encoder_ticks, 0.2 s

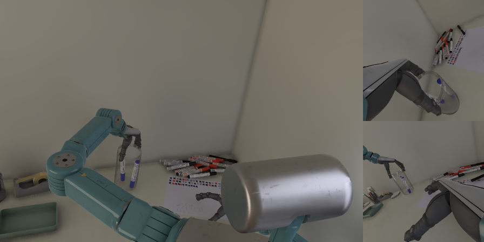R joints 65 -5 -80 60 118 -24 6, 454 261 95, -53 76 -36, 82 58 1, 96, tips 15 -18 120, 21 112 121, 4 112 122. L joints 47 91 -35 81 99 -54 -14, 491 595 189, 0 0 -100, -100 4 0, 88, tips 15 11 124, 22 -95 127, 4 -90 125. Torso joints 229. Camera -356 25 994, 77 34 -54, 46 -88 11
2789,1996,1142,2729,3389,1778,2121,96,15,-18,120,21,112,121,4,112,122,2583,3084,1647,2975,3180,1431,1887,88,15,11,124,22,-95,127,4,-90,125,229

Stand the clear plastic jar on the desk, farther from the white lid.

2791,1995,1142,2730,3389,1778,2123,96,15,-18,120,21,111,121,4,113,122,2614,3151,1579,3117,3233,1472,1885,73,15,-6,127,20,-91,128,4,-84,125,228
